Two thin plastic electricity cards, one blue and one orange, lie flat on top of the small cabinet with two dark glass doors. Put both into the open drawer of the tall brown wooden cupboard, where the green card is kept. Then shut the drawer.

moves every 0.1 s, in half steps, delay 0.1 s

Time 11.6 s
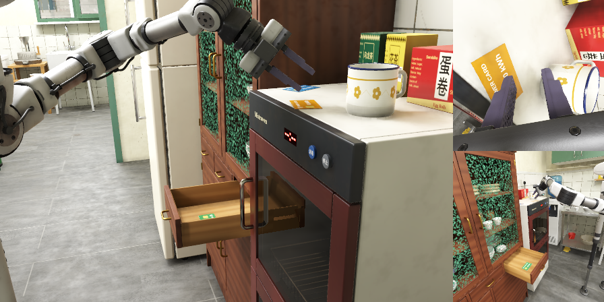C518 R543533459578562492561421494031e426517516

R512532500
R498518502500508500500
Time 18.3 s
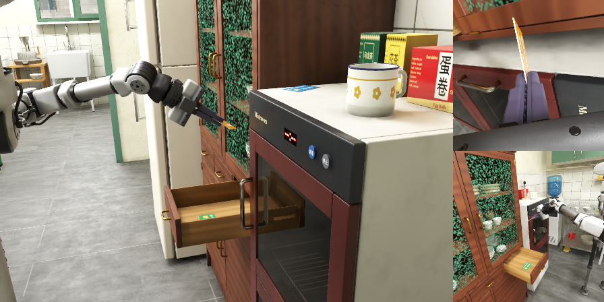C518 R498568514582556511556417510001e363552528

R504596577497488520500
R505600569499490520500
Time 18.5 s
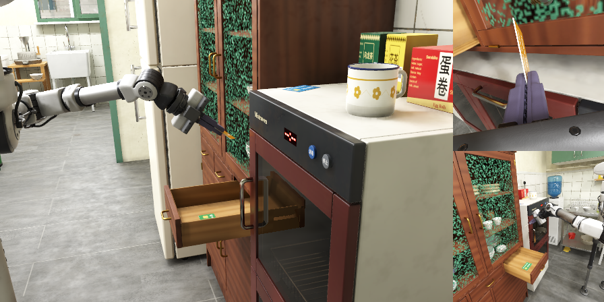C518 R498577522577562513561422513001e363553528

R508602562498492518500
R509606554498492516500
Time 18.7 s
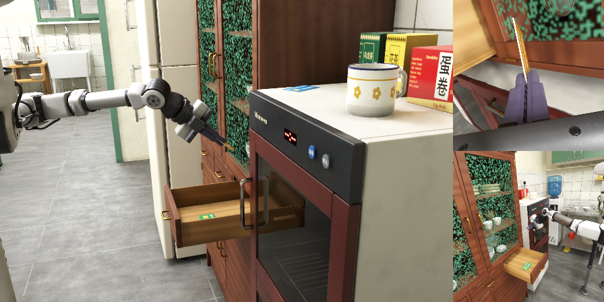C518 R499588529572567515566426515001e365555528

R512612544498494514500
R515614536498496512500
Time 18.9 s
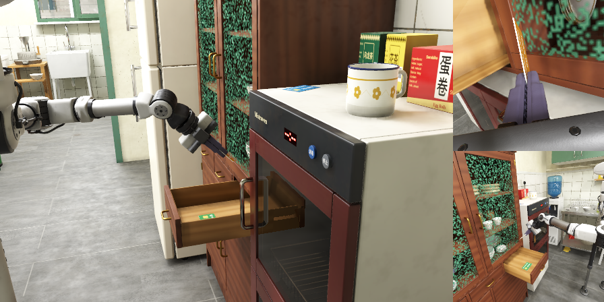C518 R500598534568571516569430517001e368558528

R518614529499498510500
R517614523499500510500
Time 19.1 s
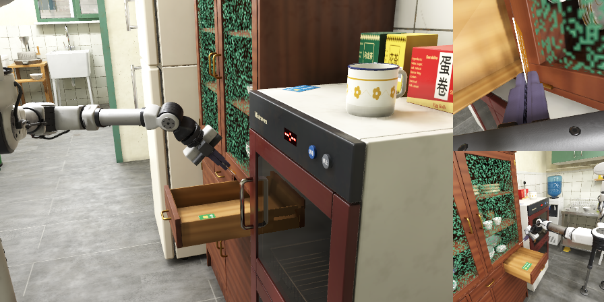C518 R501610537565574516571433518001e371562528

R518616517499500508500
R518614517499500508500
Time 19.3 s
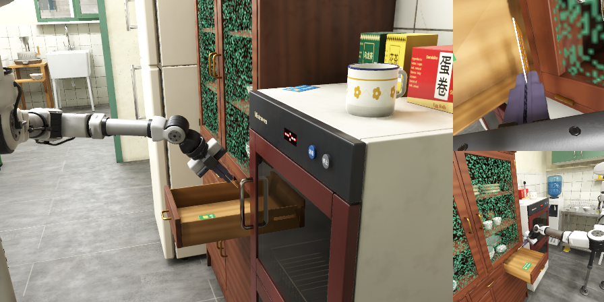C518 R503622539563576516574435519001e375566528

R516602512497500506500
R511586510499500506500
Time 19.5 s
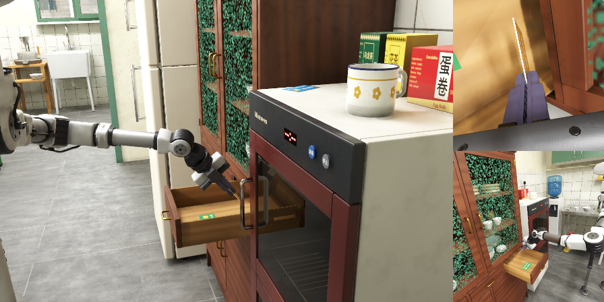C518 R505633541561578515575437519001e379570527

R503566505
R502548502500498500524
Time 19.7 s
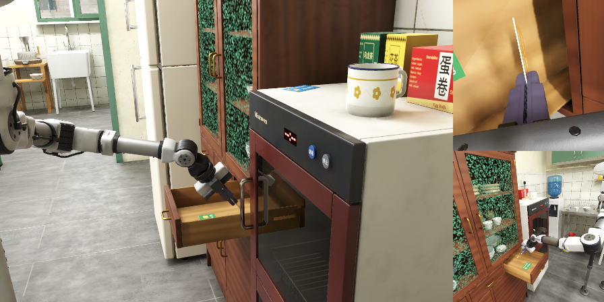C518 R506641541560579515577439519001e382574526

R500526502
R500510500500500500500
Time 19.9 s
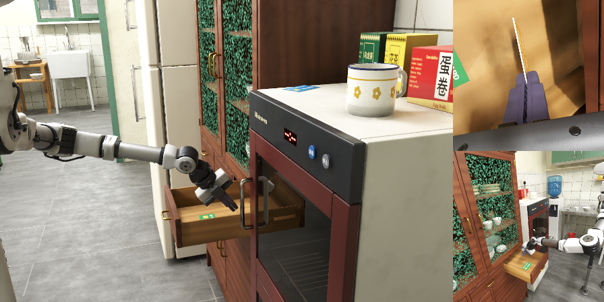C518 R506646542560579515576438520001e383576525

hold
hold
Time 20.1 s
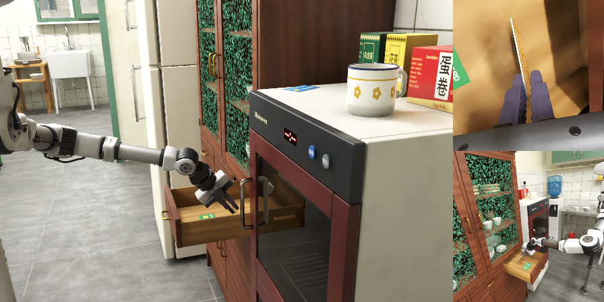C518 R506646542560579515576438519014e383577525

hold
R498500500500500500514
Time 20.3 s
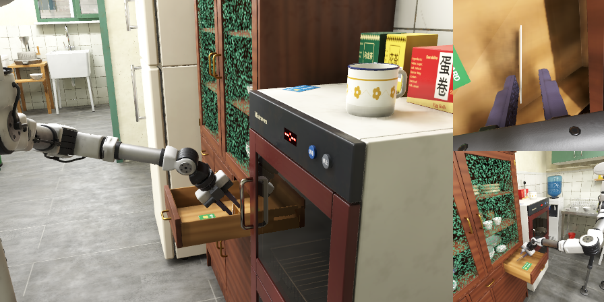C518 R506646542560579515576438519025e383577525

R490502497499500506500
R482506496496500512518
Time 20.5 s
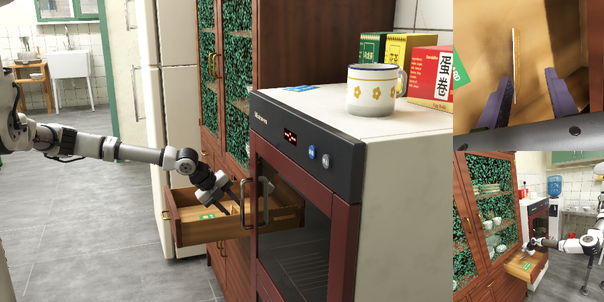C518 R506646541559579515577439519039e383577525

R477510493496500516500
R475512493496500518517
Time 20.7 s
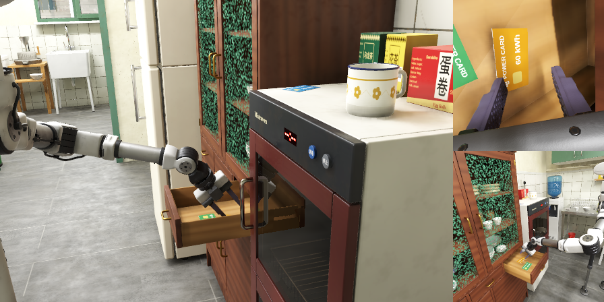C518 R504647541556582514579443520056e383576525

R475512493496500518500
R479510493496500516500
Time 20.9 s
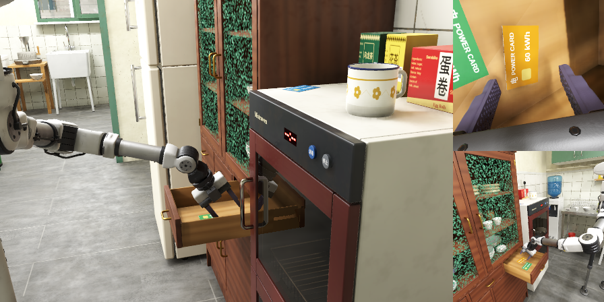C518 R501648540551585513583448521069e384574526

R486508496497500510500
hold
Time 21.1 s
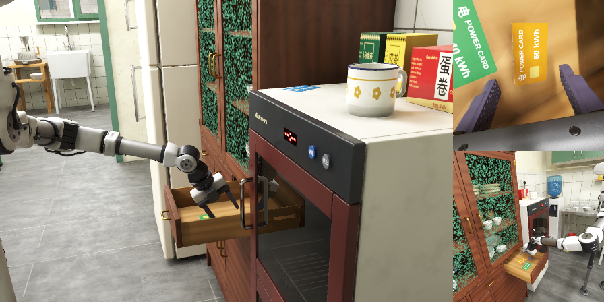C518 R499649540546588512585452522069e384573526

hold
hold
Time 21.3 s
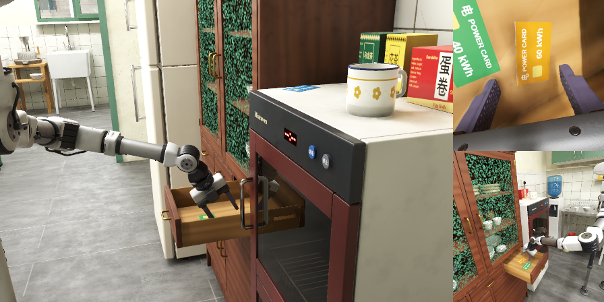C518 R499650540545588511586453522069e385573526

R498476500
R496450499
R492418499
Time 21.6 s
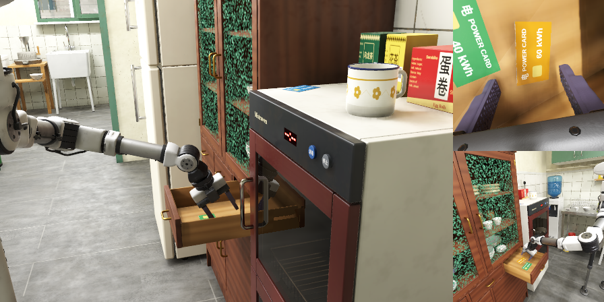C518 R499649539545588511586453522069e384572527

R491402495e478456511
R491390491500500498500
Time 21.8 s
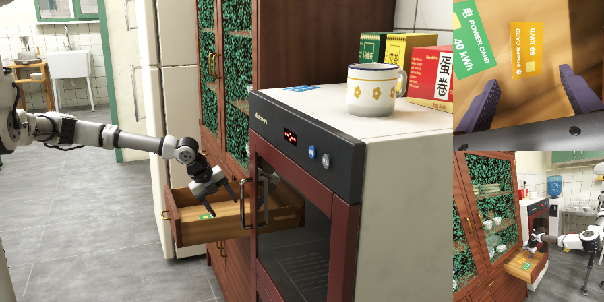C518 R498641540546588512586453522069e383568528

R496386487501500496496
R500384482501500494500
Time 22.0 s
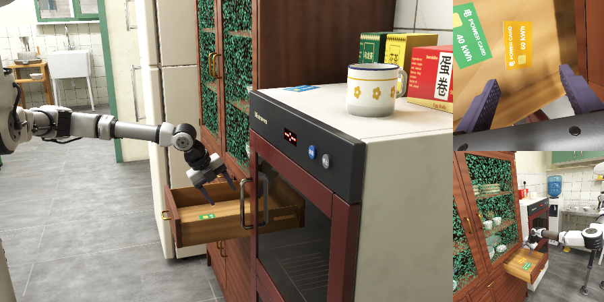C518 R497630539546588512585453522069e380563529

R503386476501500492492
R504388470503500490500
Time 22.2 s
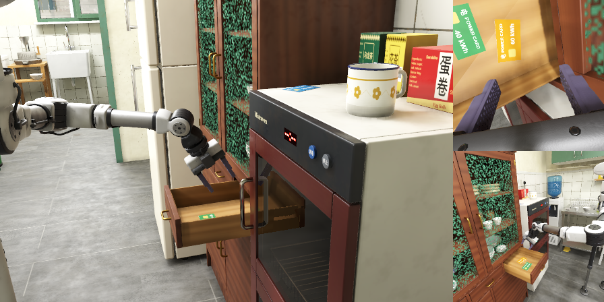C518 R497618537548587512584451522069e378558530

R507388467504500488487
R509388465504500486500
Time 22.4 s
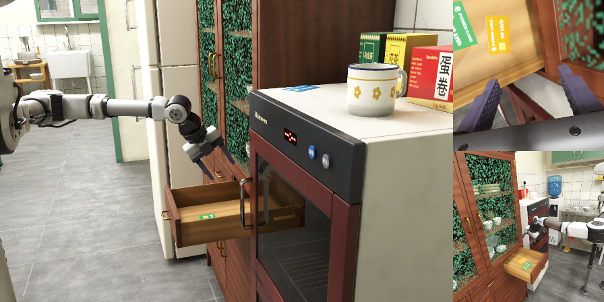C518 R497607535550585513583448521061e377552530

R511388463502502486495
R511388463504502486500
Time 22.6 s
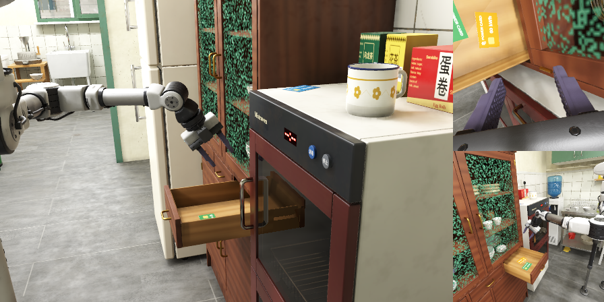C518 R498596531554583514580444521056e375548530

R511388461504500484496e496466499
R511388461504500484500
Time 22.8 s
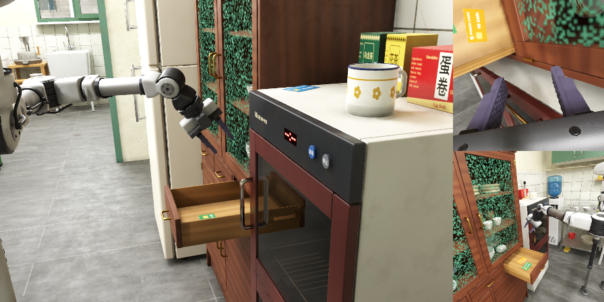C518 R499584528558580515578440520051e375543530

R511390463502500486495
R511390463502500486500
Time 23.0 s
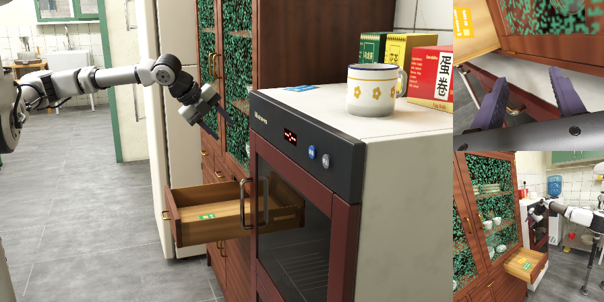C518 R500573524562576516574435519047e375540530

R513388461504500484496
R515388462504502484500
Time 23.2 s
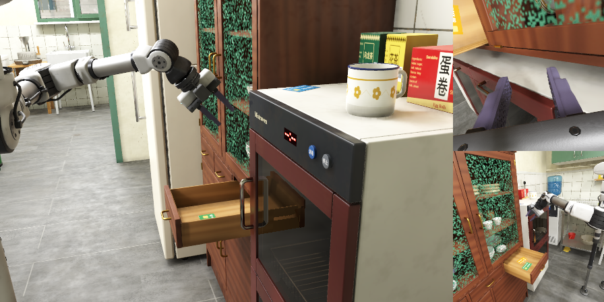C518 R501562520566573517571432519042e375535530

R521390463504502486496
R537396463504500486500
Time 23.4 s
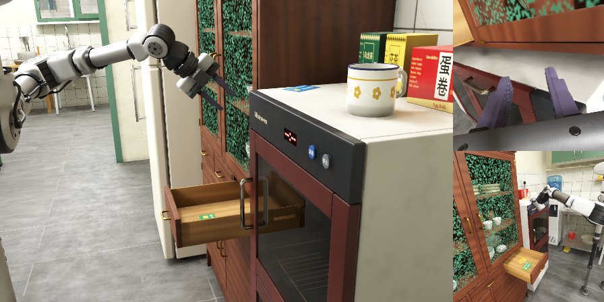C518 R502551516570569518567428517038e377531529

R555404463504500488500
R577424466501500490500
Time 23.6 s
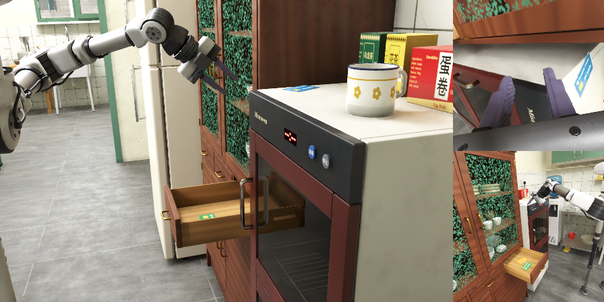C518 R506540513573566519564425516034e380525529

R593446472501500492500
R606470478
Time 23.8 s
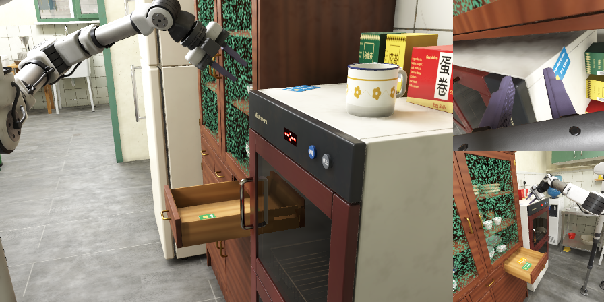C518 R513532509575564519562423516034e387521528

R611488483501500496497
R609498487500500498500e600498475
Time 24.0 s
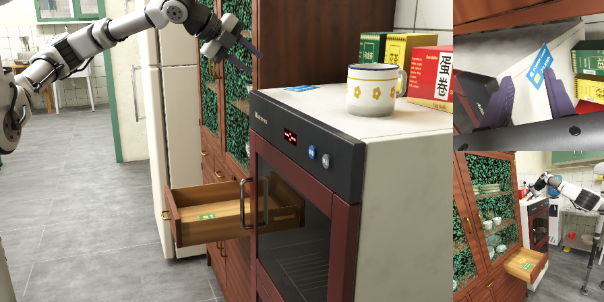C518 R523528507576562519560422516034e397518526

R600504489e595504473
R579504495
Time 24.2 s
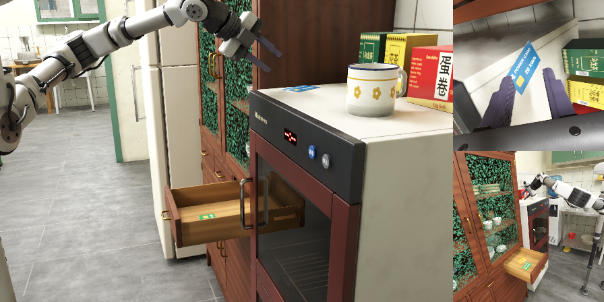C518 R534528505576562519560421515031e407517523

R557502496
R528502500
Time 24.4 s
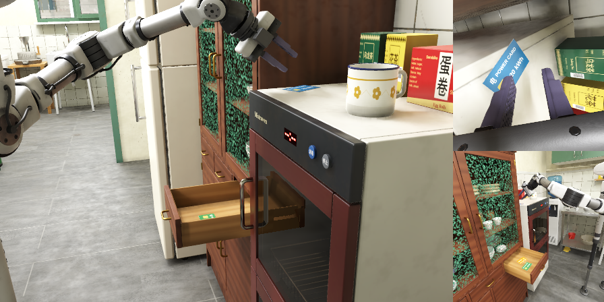C518 R543528504576562519560421515031e416517521

R510502499
hold
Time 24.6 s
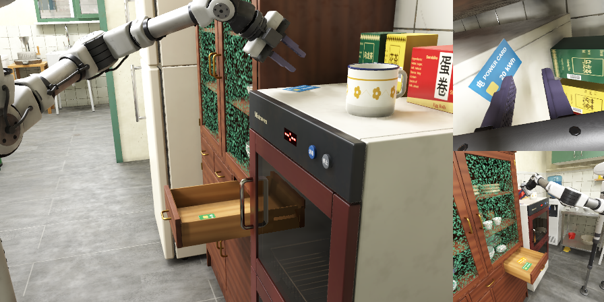C518 R547528504576562520560421515031e419517519

hold
R512516504
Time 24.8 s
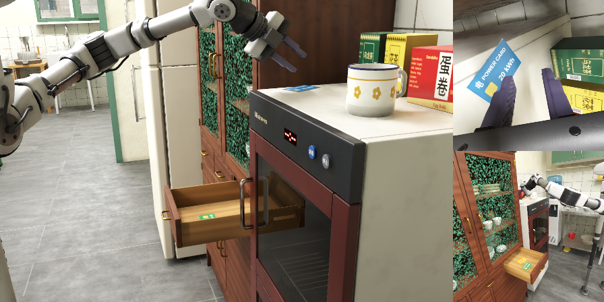C518 R547528504576562520560421515031e419517519

R523530507
R535544509
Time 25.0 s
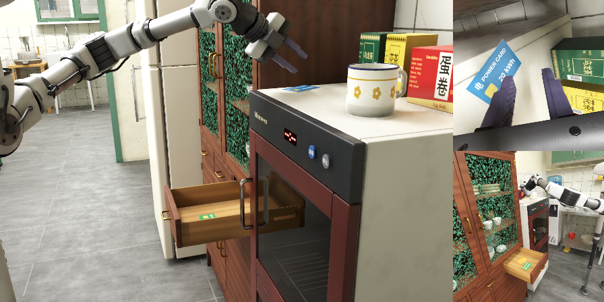C518 R548530504576562520560421515031e419518519

R535546509
R525542505
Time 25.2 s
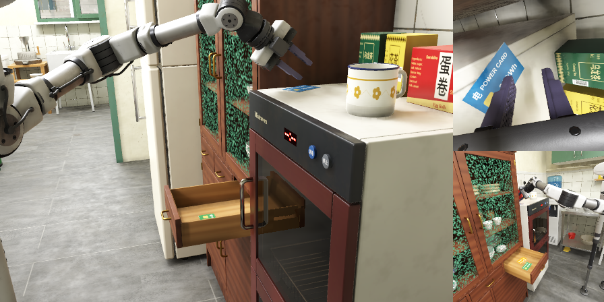C518 R552535505576562520560421515031e422520519

R508534501
R479518489
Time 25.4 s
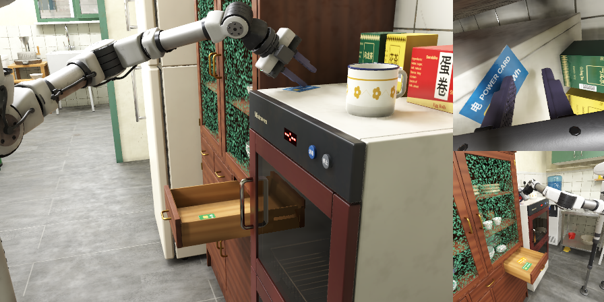C518 R554539506576562520560421515031e424522518

R455512478
R438512469
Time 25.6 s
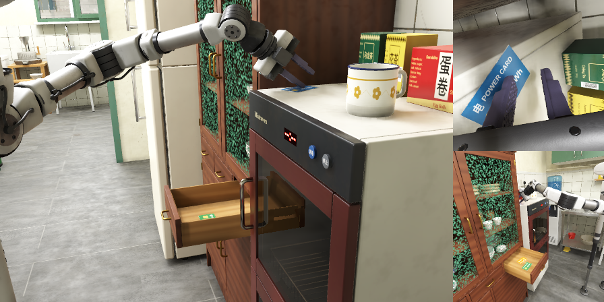C518 R551539505577561520559420515029e423523519

R428512464
R423514461
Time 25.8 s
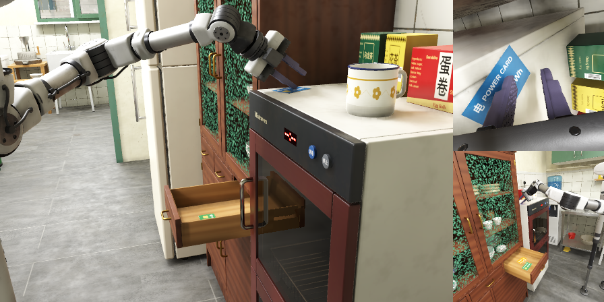C518 R545539501577560520558420515029e418522521

R425514461
R434514467
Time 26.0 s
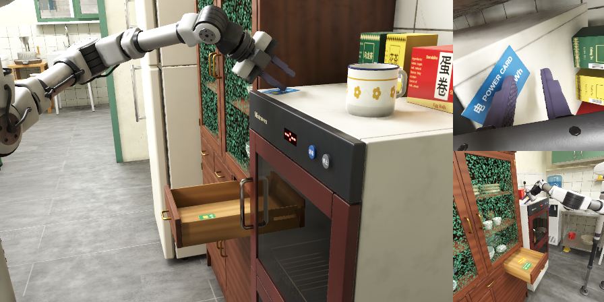C518 R538539498578560520558420515028e413521523

R445512472
R458496482500498502500
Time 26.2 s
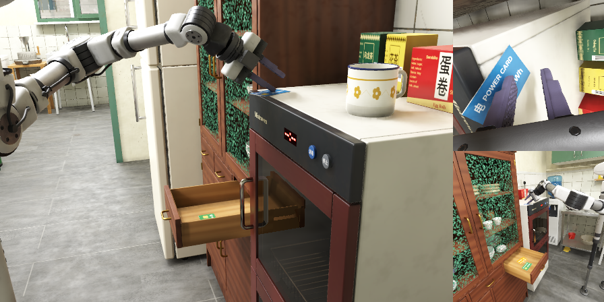C518 R531539495578560520558420515029e408520524

R465480487501496496500
R459478486506492485500
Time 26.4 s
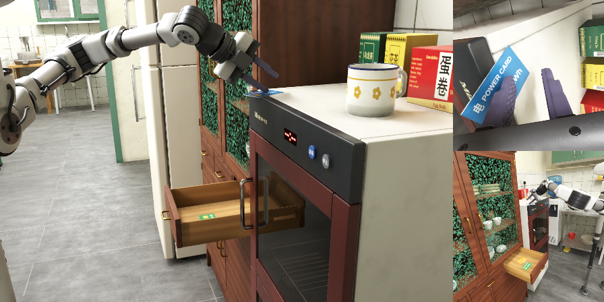C518 R528538493577560521558420515031e405519525

R444488482509490475500e454510512
R434498479513488467500e449524515
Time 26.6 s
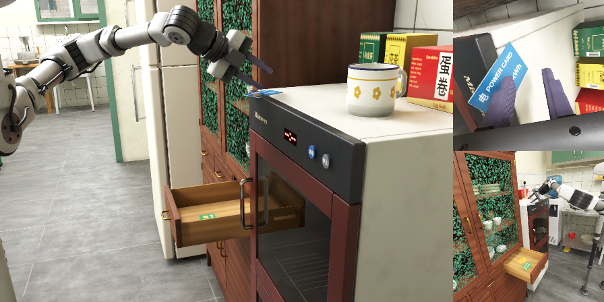C518 R523536492581554524552416515031e402518525

R434504479511486465500
R446522483511486467500
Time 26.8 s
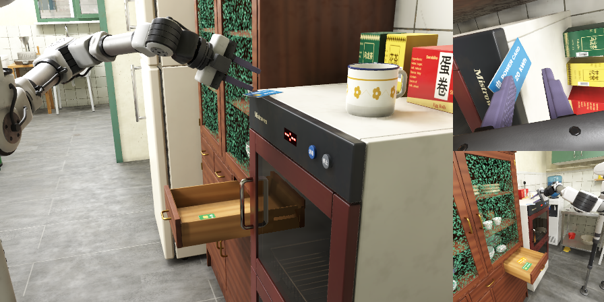C518 R517535489585543530541410513031e397521527

R461538487510486469500
R478550495509490475500
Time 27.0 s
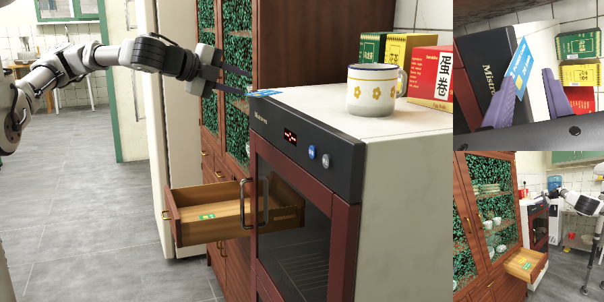C518 R511538488588532535530405512031e393524528

R492546497508494483500
R498528500505496491500
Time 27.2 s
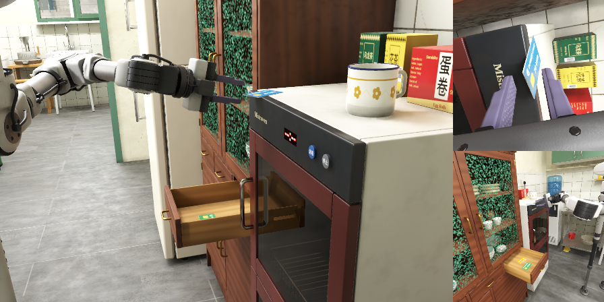C518 R509543487589523539521403510031e394529529

hold
R500502500
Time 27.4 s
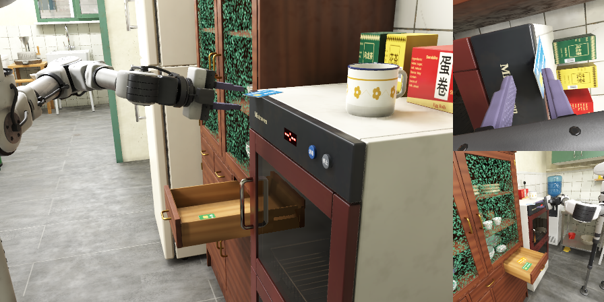C518 R509545487589520540518402508031e395532529

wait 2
R519498509500500500492
R536496515
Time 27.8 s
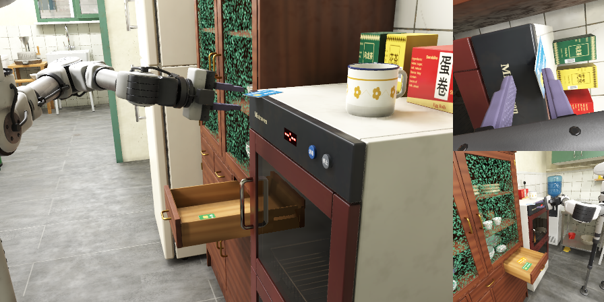C518 R509545487589520540519402509031e395533529

R544496520
R538494517
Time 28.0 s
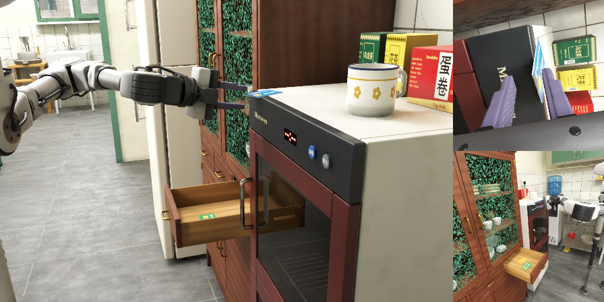C518 R513545488589520540519402508031e397533529

R523486511
R510480503500500500492
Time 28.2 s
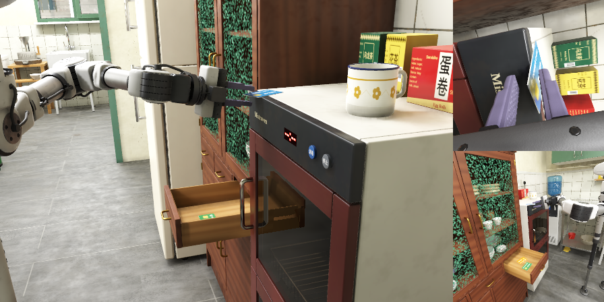C518 R517544490589520541519402509023e398533529

R500476500
R498476498500500500497
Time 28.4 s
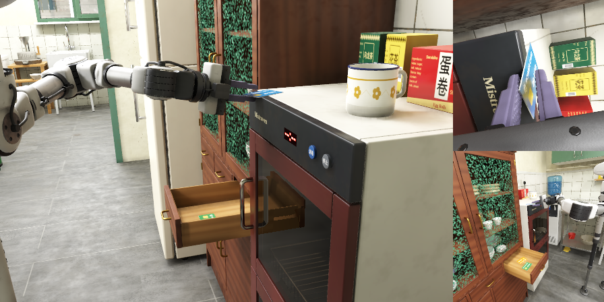C518 R518542491589520540519402508015e399532529

R498484500
hold
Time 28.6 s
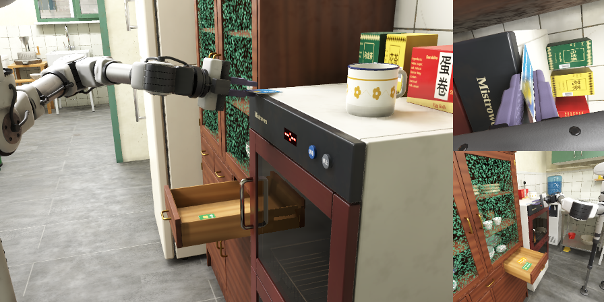C518 R518540491589521541519402509012e399531528

hold
R500500500500500500495
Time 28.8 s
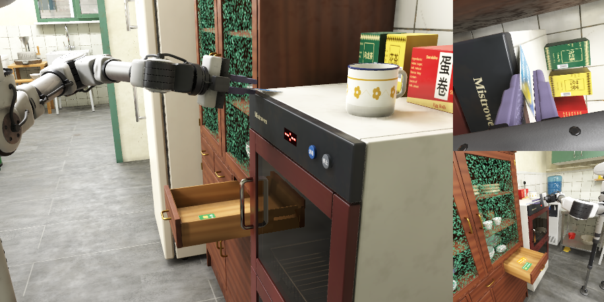C518 R518539491589521540519402509012e399530528

hold
R500500500500500500497
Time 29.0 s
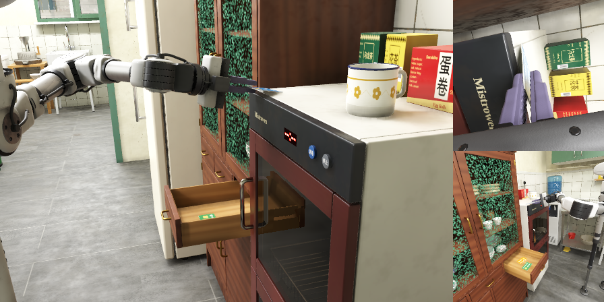C518 R518539491589521540519402509005e399530528

hold
R500498500
